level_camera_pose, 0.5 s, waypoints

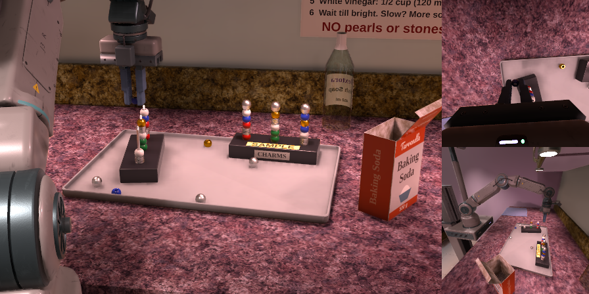R -175 395 1200, 0 100 1, 98 0 -22, 15. Base. Camera 494, 0 39 92, 100 1 0
R456599550500600501598500478015 B500500500

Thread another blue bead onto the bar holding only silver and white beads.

R461588521500600500598500479011
